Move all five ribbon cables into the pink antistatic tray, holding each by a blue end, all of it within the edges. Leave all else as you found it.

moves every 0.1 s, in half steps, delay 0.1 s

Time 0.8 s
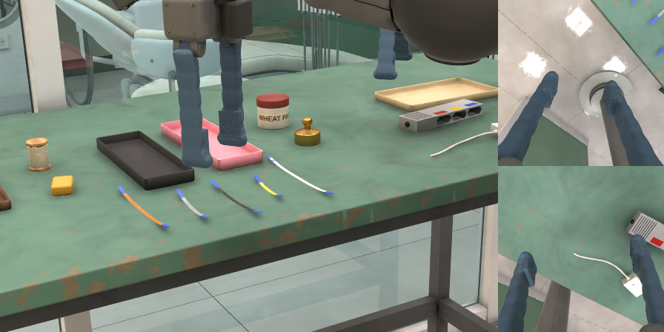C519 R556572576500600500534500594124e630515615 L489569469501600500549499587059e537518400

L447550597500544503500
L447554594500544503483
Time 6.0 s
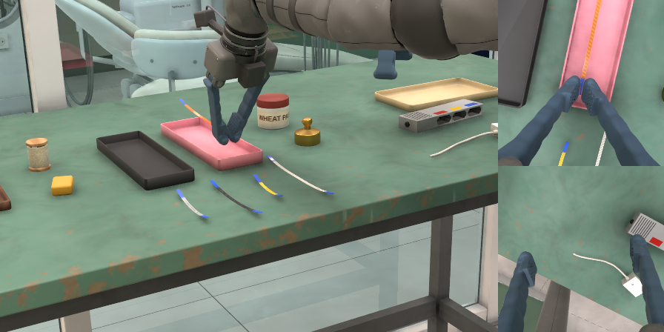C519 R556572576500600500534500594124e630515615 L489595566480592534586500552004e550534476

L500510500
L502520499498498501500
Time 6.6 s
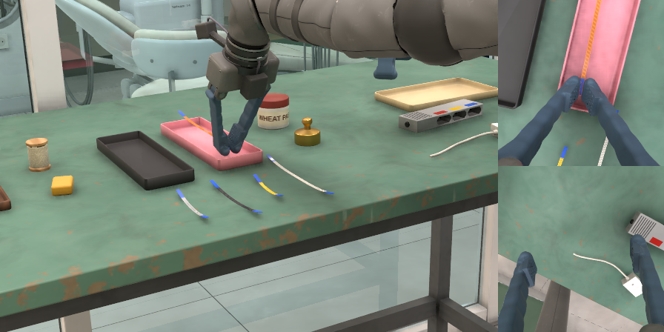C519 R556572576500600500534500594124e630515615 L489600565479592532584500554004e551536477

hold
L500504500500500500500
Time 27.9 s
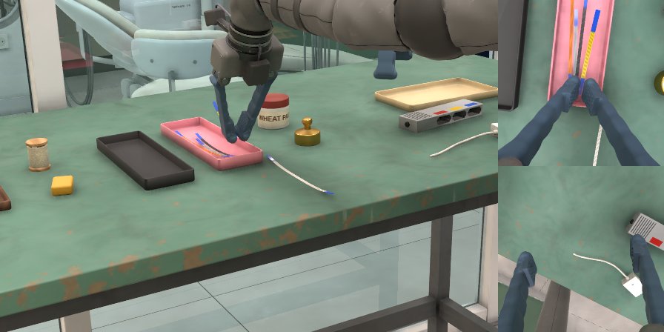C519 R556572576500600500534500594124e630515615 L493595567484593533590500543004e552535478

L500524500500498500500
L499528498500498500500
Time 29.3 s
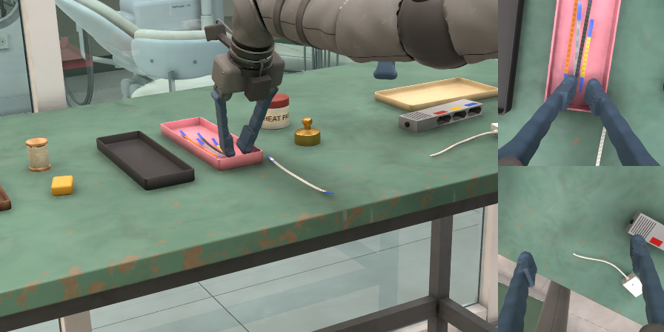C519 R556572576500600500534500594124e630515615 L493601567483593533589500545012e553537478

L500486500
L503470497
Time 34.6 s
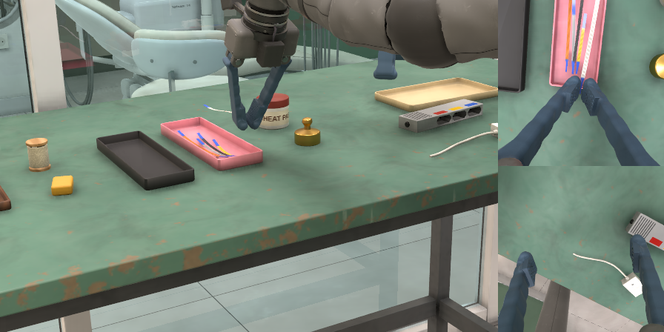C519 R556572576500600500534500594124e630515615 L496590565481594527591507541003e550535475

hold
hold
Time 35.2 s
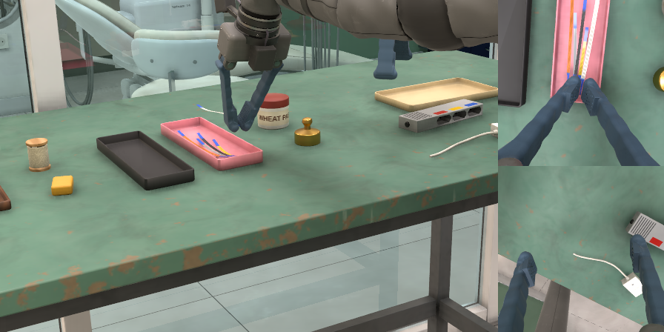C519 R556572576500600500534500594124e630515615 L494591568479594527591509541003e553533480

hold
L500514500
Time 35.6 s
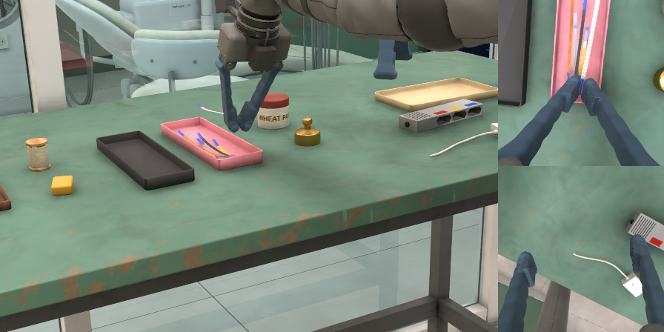C519 R556572576500600500534500594124e630515615 L494591568479594527591509541003e553533480

L500552500
L500544500
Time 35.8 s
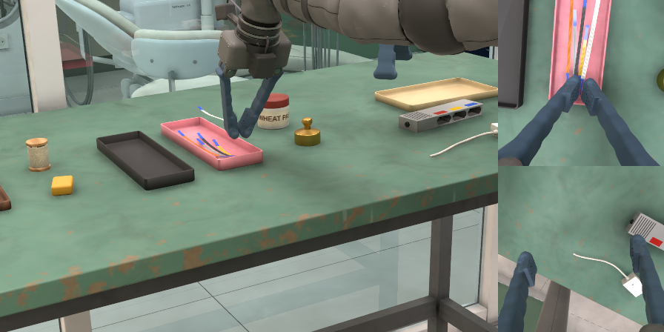C519 R556572576500600500534500594124e630515615 L494595568479594527591509541003e554534480

L500528500500498500509
hold
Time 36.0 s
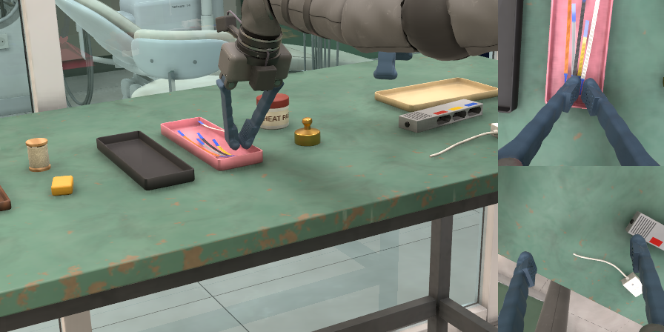C519 R556572576500600500534500594124e630515615 L494599568479594527591509541003e555536481

hold
hold
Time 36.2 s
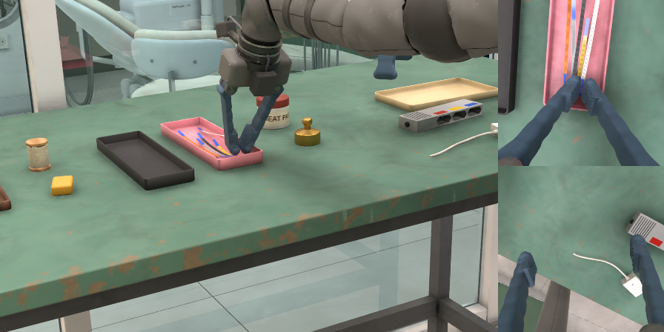C519 R556572576500600500534500594124e630515615 L494601568479594527591509541003e555536481

hold
hold
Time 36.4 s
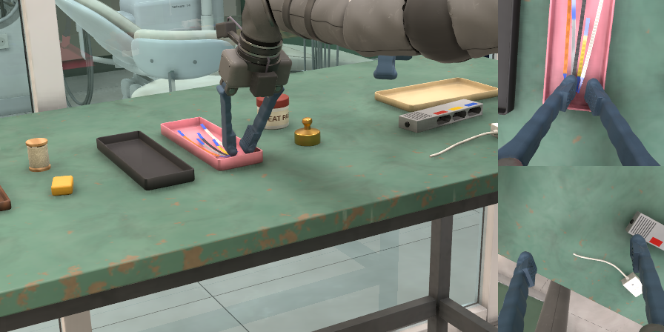C519 R556572576500600500534500594124e630515615 L494601568479594527591509541012e555536481

hold
hold
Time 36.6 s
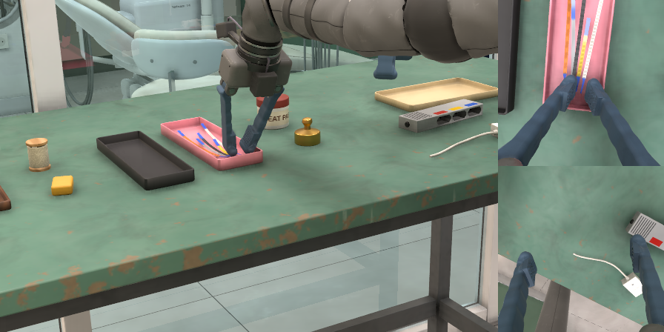C519 R556572576500600500534500594124e630515615 L494601568479594527591509541012e555536481

hold
L500486500
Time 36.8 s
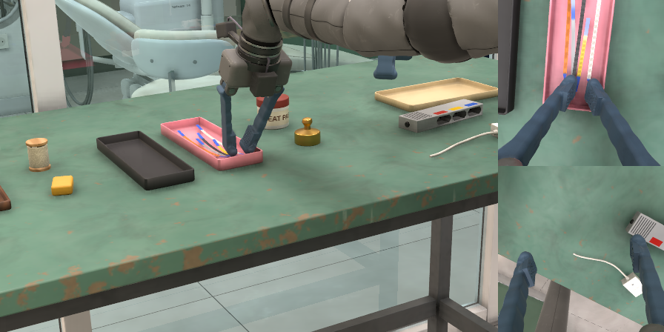C519 R556572576500600500534500594124e630515615 L494601568479594527591509541012e555536481

L502468499
L505440493493500495500
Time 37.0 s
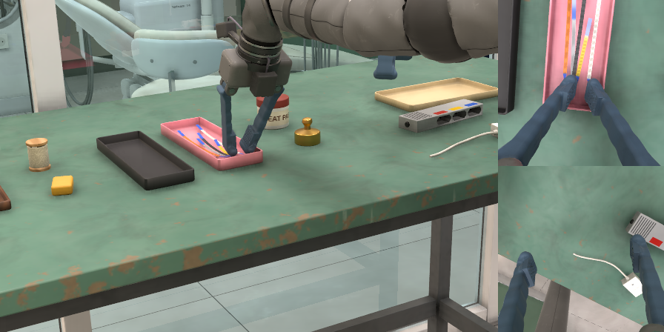C519 R556572576500600500534500594124e630515615 L494600568479594527591509541012e555536481

L511418480486500491540
L527408458476498481540
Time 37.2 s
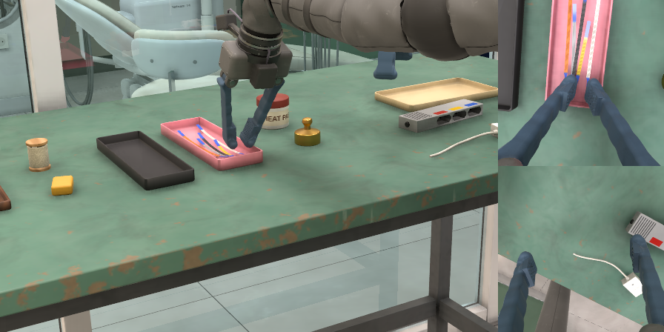C519 R556572576500600500534500594124e630515615 L494596567479594526591509541012e554535481

L543412436471498475540
L552430420468498472540
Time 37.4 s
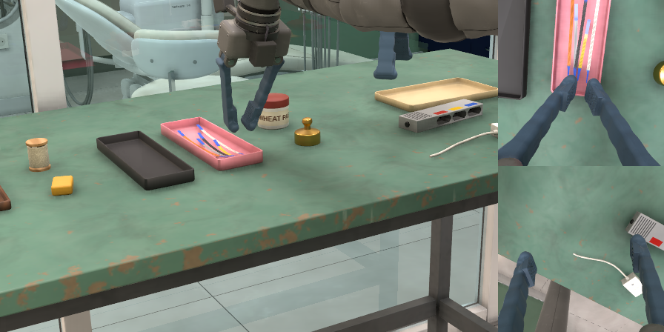C519 R556572576500600500534500594124e630515615 L495588565483596521591507541012e554529483

L553446414469500474540
L543466425474500480540
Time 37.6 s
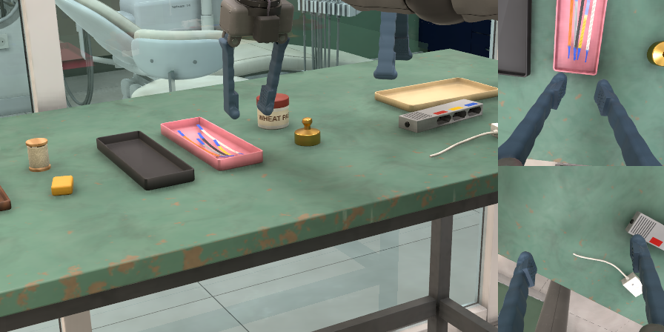C519 R556572576500600500534500594124e630515615 L500582559490599512591504541051e554526483

L534480444483500486540e482500476
L521492466488500492540
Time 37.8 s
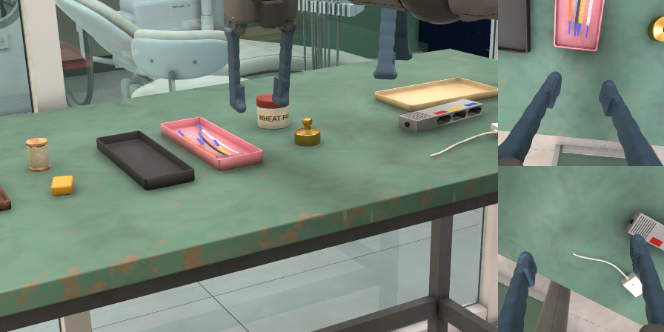C519 R556572576500600500534500594124e630515615 L504578552496600505591501541052e552526480

L510496481493500495540
L505500493497500497533
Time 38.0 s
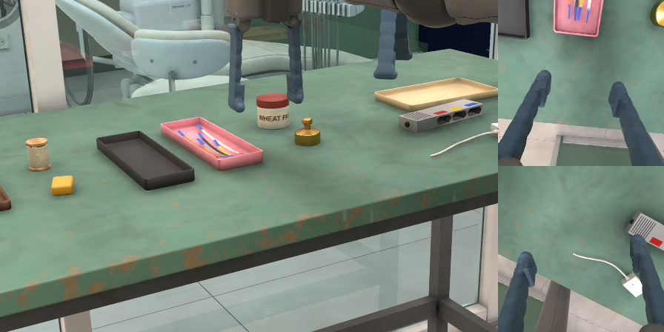C519 R556572576500600500534500594124e630515615 L506577549499600501591501541091e550526478

hold
hold
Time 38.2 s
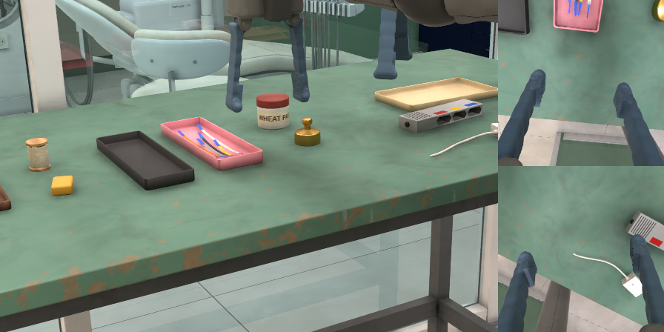C519 R556572576500600500534500594124e630515615 L506577548500600500591500541092e550526478

hold
hold
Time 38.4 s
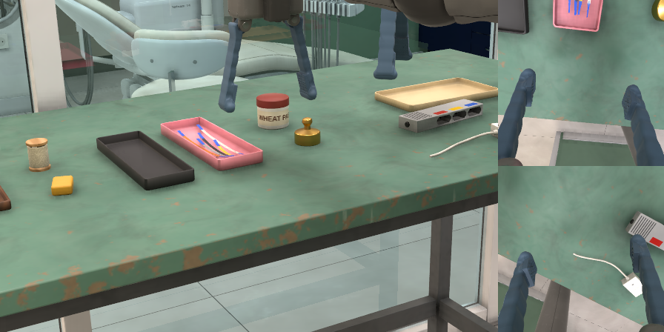C519 R556572576500600500534500594124e630515615 L506577548500600500591500541123e550526478

hold
hold
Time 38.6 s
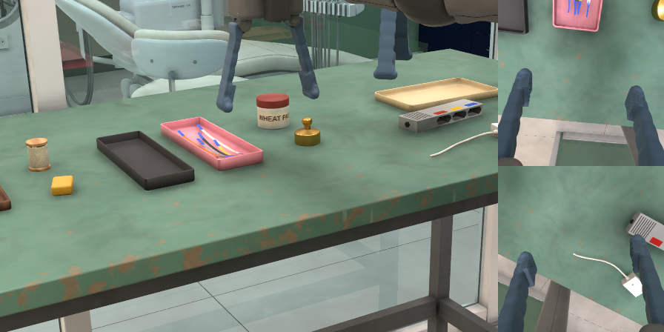C519 R556572576500600500534500594124e630515615 L506577548500600500591500541124e550526478

hold
hold
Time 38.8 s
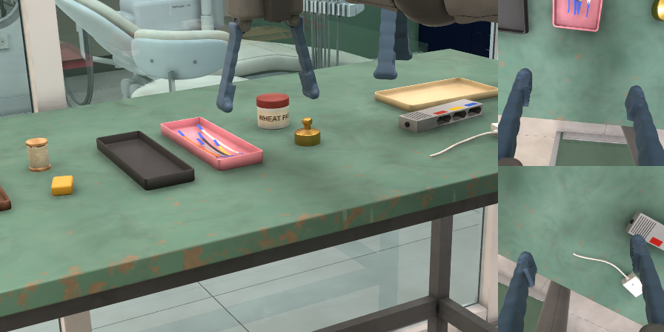C519 R556572576500600500534500594124e630515615 L506577548500600500591500541124e550526478

hold
hold
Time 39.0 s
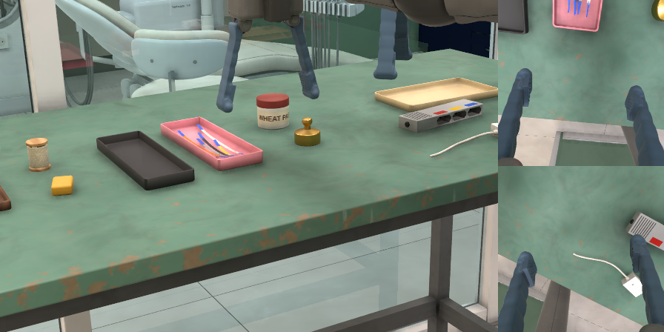C519 R556572576500600500534500594124e630515615 L506577548500600500591500541124e550526478

hold
hold
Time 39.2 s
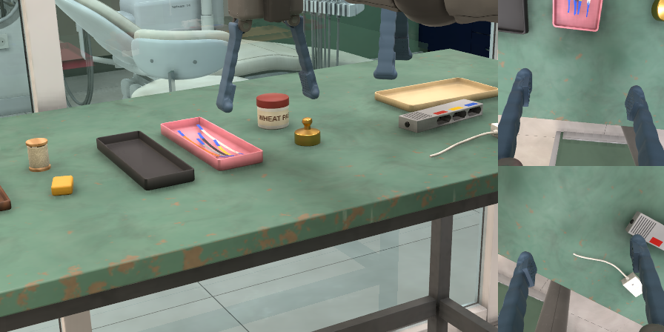C519 R556572576500600500534500594124e630515615 L506577548500600500591500541124e550526478

done
